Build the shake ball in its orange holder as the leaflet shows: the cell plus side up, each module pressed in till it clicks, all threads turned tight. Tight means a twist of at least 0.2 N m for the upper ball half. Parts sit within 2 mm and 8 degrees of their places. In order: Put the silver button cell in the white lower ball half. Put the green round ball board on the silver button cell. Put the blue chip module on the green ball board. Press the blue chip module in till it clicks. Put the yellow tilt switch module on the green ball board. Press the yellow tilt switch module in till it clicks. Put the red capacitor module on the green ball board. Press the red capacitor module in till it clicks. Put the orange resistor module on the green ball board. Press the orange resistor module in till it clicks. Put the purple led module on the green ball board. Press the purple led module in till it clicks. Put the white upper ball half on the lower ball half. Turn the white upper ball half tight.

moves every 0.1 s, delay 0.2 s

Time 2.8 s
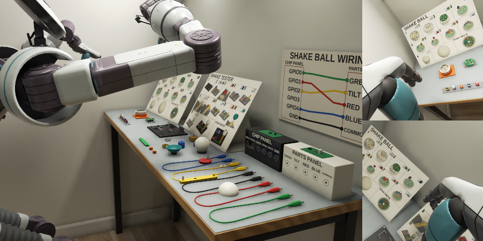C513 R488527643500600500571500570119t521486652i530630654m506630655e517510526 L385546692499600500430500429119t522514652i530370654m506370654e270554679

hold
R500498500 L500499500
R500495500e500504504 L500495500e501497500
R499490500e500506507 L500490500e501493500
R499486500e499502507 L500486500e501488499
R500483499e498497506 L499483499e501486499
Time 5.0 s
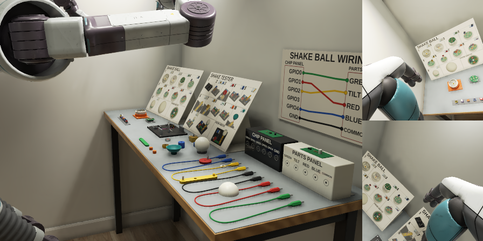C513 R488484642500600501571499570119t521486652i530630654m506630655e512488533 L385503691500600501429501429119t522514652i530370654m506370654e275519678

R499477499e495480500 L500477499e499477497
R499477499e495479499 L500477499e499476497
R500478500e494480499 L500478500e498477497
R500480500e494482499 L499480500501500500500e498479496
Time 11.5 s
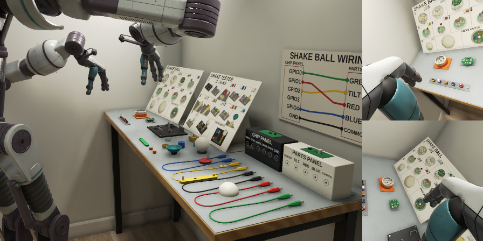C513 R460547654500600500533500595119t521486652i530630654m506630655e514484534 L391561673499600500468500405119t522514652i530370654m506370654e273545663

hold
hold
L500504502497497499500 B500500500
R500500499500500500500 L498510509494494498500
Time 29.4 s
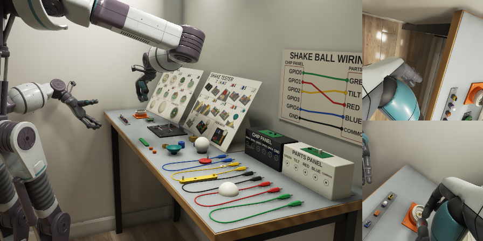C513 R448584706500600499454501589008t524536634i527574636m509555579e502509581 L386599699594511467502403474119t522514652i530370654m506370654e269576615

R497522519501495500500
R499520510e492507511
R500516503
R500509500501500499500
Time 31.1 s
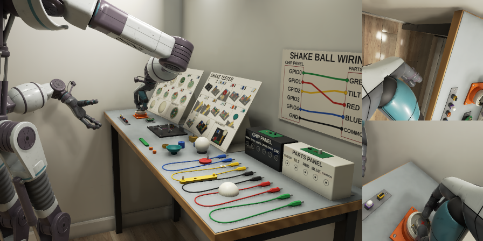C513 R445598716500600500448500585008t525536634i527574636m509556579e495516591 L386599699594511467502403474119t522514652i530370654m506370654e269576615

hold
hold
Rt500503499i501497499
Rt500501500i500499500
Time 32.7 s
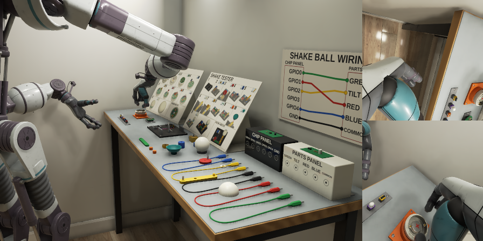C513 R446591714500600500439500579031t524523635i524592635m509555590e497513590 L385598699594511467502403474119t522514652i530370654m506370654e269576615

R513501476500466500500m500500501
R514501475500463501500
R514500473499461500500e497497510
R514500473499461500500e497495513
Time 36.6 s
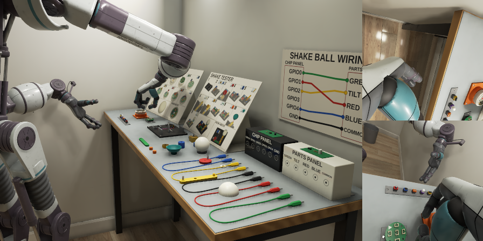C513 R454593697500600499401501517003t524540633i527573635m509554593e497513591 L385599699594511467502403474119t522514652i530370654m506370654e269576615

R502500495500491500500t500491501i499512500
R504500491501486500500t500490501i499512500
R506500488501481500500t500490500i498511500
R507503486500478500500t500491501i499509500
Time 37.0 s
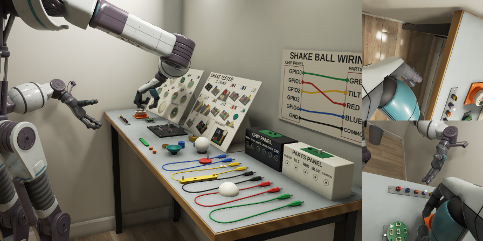C513 R455592695500600499400501507013t524534634i526582635m509554593e497513591 L385599699594511467502403474119t522514652i530370654m506370654e269576615

R507507486500477500500t500494500
R506512488499481500500
R503516492499486500500
R502517496499492500500t500500499e495503508
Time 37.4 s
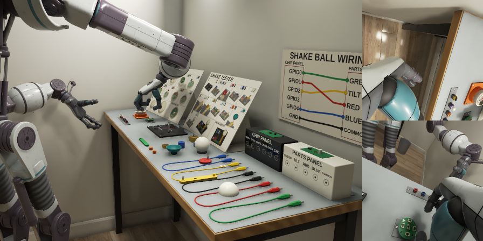C513 R458595689500600501404500473029t524524634i525592635m509554593e495514594 L385599699594511467502403474119t522514652i530370654m506370654e269576615

R501515499
R500510500
R499506499
R500502500
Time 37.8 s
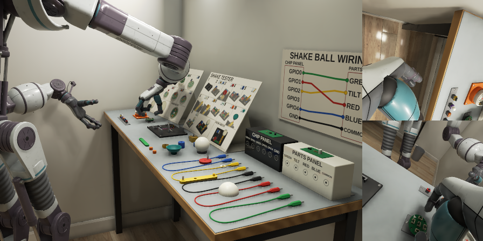C513 R459601688499600500406499466029t524524633i525592635m509554593e493516596 L386599699594511467502403474119t522514652i530370654m506370654e269576615

R500501500
hold
hold
hold
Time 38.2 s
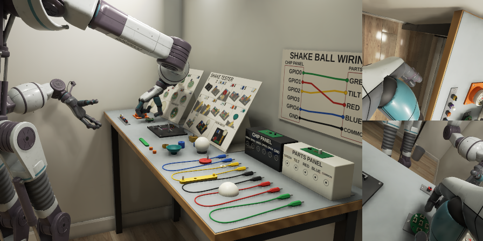C513 R459602687500600500406500466029t524524633i525592635m509554593e493516596 L385598699594511467502403474119t522514652i530370654m506370654e269576615

R499502500500499499500t500502500i500498499
R498504499501497499500t500504500i500495499
R498505499t500504500i500495500
Rt500504500i501495500
R500501500t500503500i501495500
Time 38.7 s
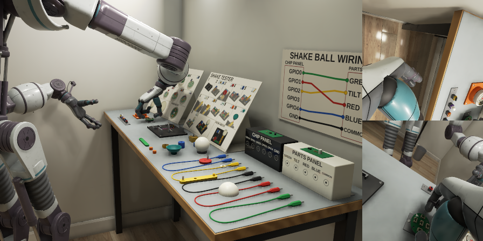C513 R458603687501600501407501464024t524527633i525589635m509554593e493516597 L385599699594511467502403474119t522514652i530370654m506370654e269576615

Rt500503500i501495500
Ri500496500
Rt500503500i500496500
Rt500499500i500499500
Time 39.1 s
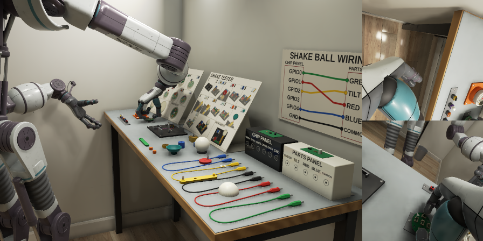C513 R458604687501600501407501464017t525531633i526583635m509554593e493517597 L386598699594511467502403474119t522514652i530370654m506370654e269576615

R500499500t500501499i500498499m500500498
R500494500t500503498i501496498m500499496
R500487502500502500500t500505498
R498481506500508500500t500505498i501494498m500500496
R495480509499515500500t500505499m500500496
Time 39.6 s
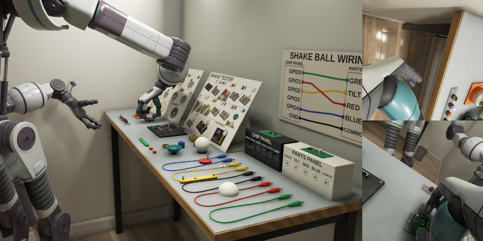C513 R458601688501600501406501465016t525532633i526582635m509553590e493516596 L386599699594511467502403474119t522514652i530370654m506370654e269576615

R493483514499524500500m500500496e507494490
R491487518500531500500m500500496e508495487
R491491520501534500500e507498485
R491496521501535501500m500500496e506501485
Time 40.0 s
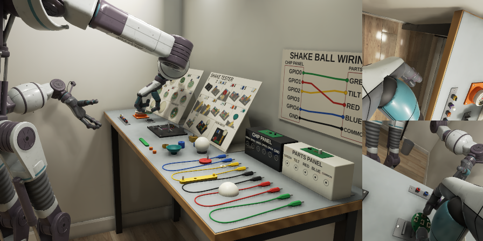C513 R456594692502600499400502492016t525532634i526582635m509554585e496513593 L385599699594511467502403474119t522514652i530370654m506370654e269576615

R491499521501535501500e506501486
R490501521502535501500m500501497e505500487
R490500521502535500500
R491499520502534500500
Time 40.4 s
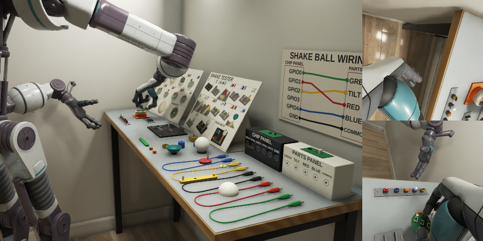C513 R451593703501600498413502549016t524532634i526582635m509554581e498513588 L386599699594511467502403474119t522514652i530370654m506370654e269576614

R491501518502532501500m500501498
R491501517502529501500
R492501515501524500500
R494503512501519499500
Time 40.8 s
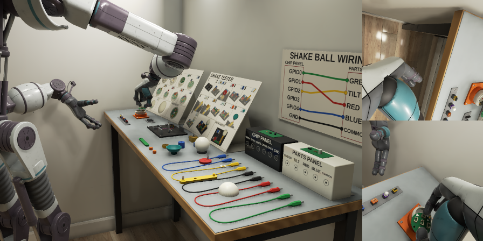C513 R447592711500600499446501584016t524532634i526582635m509555578e498513587 L385599699594511467502403474119t522514652i530370654m506370654e269576615

R497506508501513499500
R498509504501508500500
R499508502
R499505500501501499500
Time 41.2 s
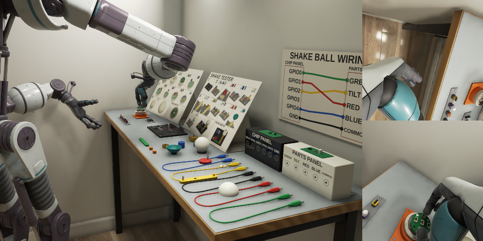C513 R445595715499600499465501594017t524532634i526582635m509556578e496516588 L385599699594511467502403474119t522514652i530370654m506370654e269576615

R500502500
hold
hold
hold
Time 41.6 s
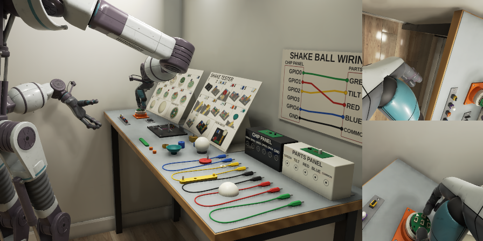C513 R445596715500600500466500594017t524532634i526582635m509556578e496517588 L385598699594511467502403474119t522514652i530370654m506370654e269576615

R501501500498502504500
R501502500497503507500
R501502501498502505500
R501502501499501502500
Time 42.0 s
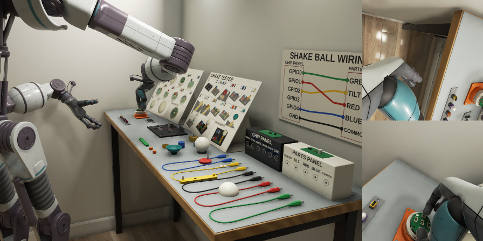C513 R445596715495600498468501595017t524532634i526582635m509556578e496517588 L385599699594511467502403474119t522514652i530370654m506370654e269576615

R500502500
R500503499
R500503500
R500502500
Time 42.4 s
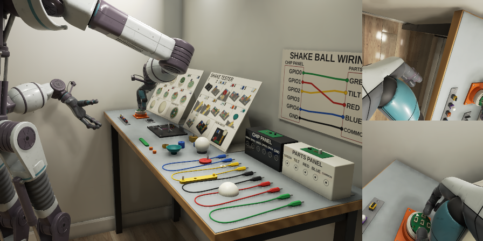C513 R445598715493600497469501595017t524532634i526582635m509556578e496518588 L385599699594511467502403474119t522514652i530370654m506370654e269576615

R500501500
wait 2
Rt500502499i501497499
Rt501500500i500499500
Rt500499500i500501500
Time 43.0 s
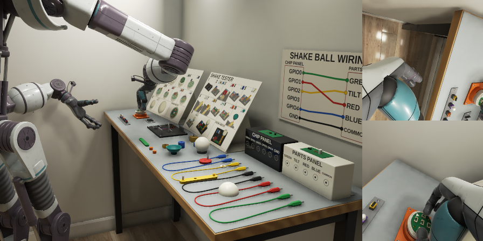C513 R445598715493600497469501595017t524532634i526582635m509556578e495518588 L385599699594511467502403474119t522514652i530370654m506370654e269576615

hold
Rt500498500i500502500
Rt500498500i500502500
R500497500i499503500m500499505
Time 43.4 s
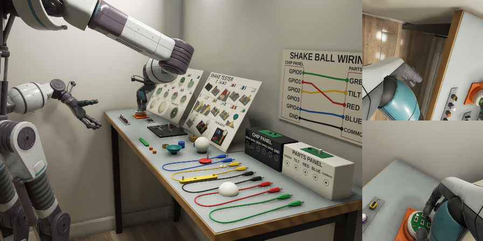C513 R445598715493600497469501595018t525531634i526583635m509556578e495518588 L385599699594511467502403474119t522514652i530370654m506370654e269576615

R500494500i499503500m500499507
R500491500m500501509e504493501
R500489499500499500500m500500508
R498485496500494500500t499500499m500500507
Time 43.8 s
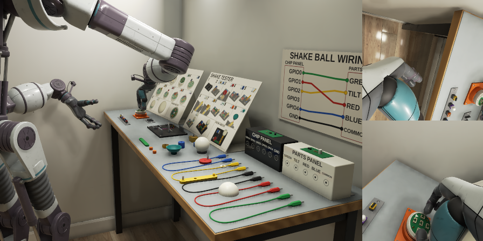C513 R445595715493600497469501595021t525529634i525587635m509555587e496516588 L386599699594511467502403474119t522514652i530370654m506370654e269576615

R494484491500487500500
R490490484500477499500
R486497478500469499500m500500501
R484500475501465499500
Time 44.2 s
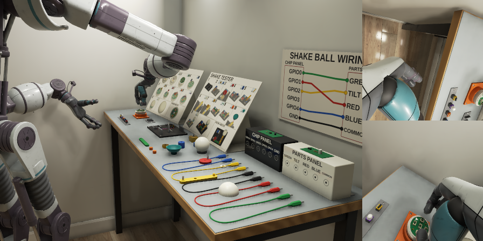C513 R442590710496600496445501584021t524529633i525587635m509555592e498513587 L385598699594511467502403474119t522514652i530370654m506370654e269576615

R484500474501463499500
R484501473500463500500
R484501473500463500500
R484501474501463500500e494501512
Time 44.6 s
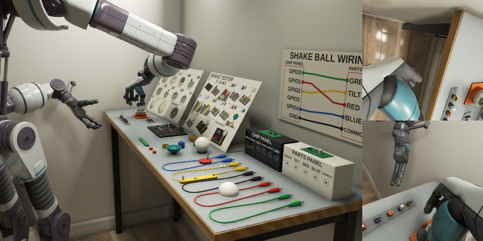C513 R435590698499600497410501543021t524529633i525587635m509555593e498514588 L386599699594511467502403474119t522514652i530370654m506370654e269576615

R484501474501463500500e493500515
R485506476500466500500e492503515
R487513478499470500500
R490519484499477501500
